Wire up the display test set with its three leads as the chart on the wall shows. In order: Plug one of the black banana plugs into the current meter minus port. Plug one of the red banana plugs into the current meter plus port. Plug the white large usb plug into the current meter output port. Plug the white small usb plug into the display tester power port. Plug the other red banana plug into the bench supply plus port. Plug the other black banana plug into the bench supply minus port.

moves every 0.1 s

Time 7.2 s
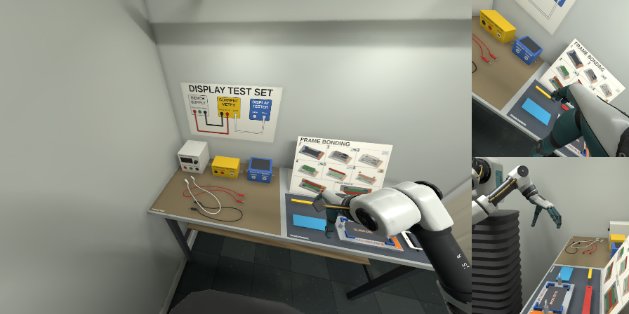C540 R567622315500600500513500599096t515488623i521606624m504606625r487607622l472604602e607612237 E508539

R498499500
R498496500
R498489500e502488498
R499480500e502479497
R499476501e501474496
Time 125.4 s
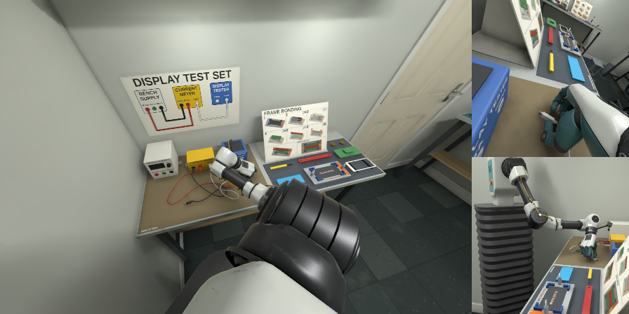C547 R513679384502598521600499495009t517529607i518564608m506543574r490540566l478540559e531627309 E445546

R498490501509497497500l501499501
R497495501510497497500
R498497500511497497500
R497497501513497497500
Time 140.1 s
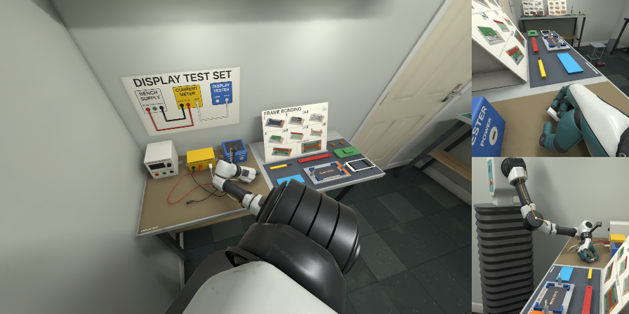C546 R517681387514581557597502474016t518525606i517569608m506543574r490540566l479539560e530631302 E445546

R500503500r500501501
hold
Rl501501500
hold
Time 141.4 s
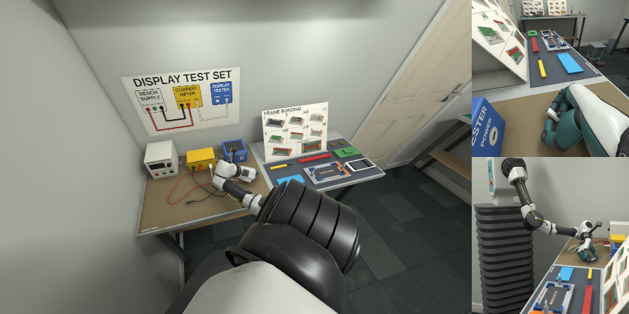C546 R517681387514581557597502474006t518531606i518560608m506543574r490540566l479539559e530631302 E445546

R500501500t500503500i500495500
Rt500504500i500495500
R500500500t500504500i500495500
Rt501503499i501496498r500500499
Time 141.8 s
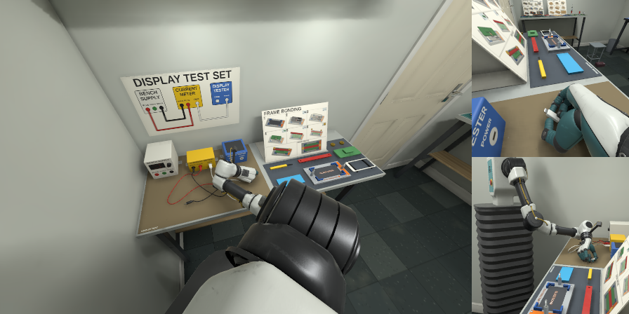C546 R517681387514581557597502474002t517533607i518557609m507543574r490540566l479539559e530631302 E445546

Rt501512494i502488492m500500497r500500497l500500498
R500500499t502520489i504481487
Rt502519488i501483488m500500497r500500497l501501497
Rt502516491i500487492m500500497r500500497
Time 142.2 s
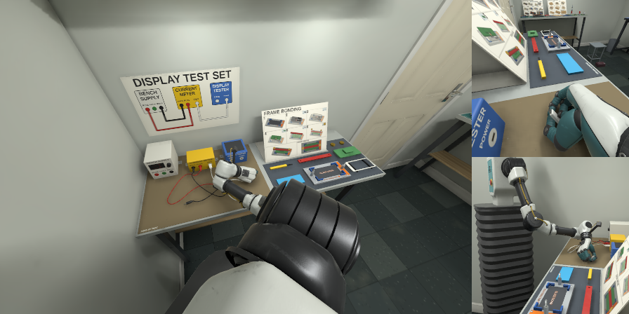C546 R517681387514581558597502474000t517540604i520550605m507544570r490540563l479540556e531631301 E445546

Rt503517490i502485490m500500497l501501498
Rt503518489i503484489m500500497r500500497l500500498
Rt504519487i504483487m500500497l500500498
Rt504520487m500500497r500501497l500500498
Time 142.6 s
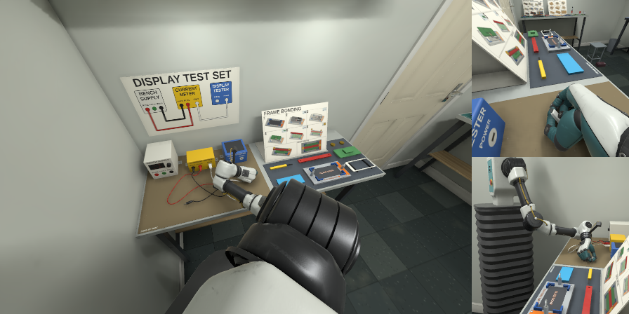C546 R517681387514581558597502474000t517540605i520549607m507544566r490540560l479540554e531631301 E445546

Rm500500497r500501497l500501498
Rm500500497l500501498
Rm500501498r500501498l500501498
hold
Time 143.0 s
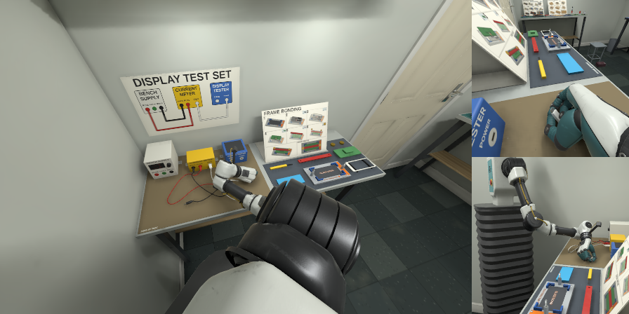C546 R517681387514581558597502474000t516541606i520550607m507545563r490542557l478542551e531631301 E445546

Rr500501499
Ri504483487r500501499
hold
Rt503516490i503486490m500501498r499501498l500501499
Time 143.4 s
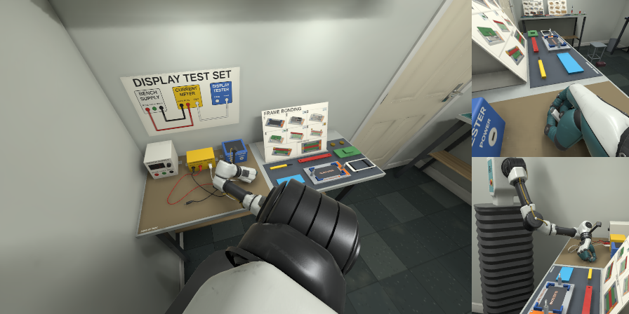C546 R517681387514580558597502474000t516541606i520550607m507545563r490543556l478542551e531631301 E445546

Rt502511493i502491493m500501497l500501498
Rt502506496i501495496r500501498
Rt502501498i501499498m500501498r500501498l499501498
Rt501499499i500501500m500500501r500501500l500499501
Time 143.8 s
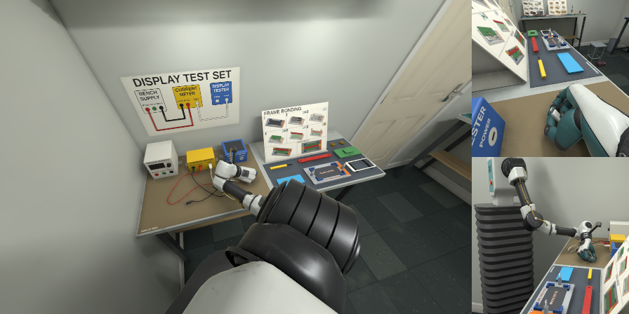C546 R517682387514580558597502474000t517540606i520550607m507546560r490544554l477543549e531631301 E445546

Rm500499504r500499503l501498503
Rm500498506r500498505l502498504
Rm500498505l501499504
Rm500499504r500499503
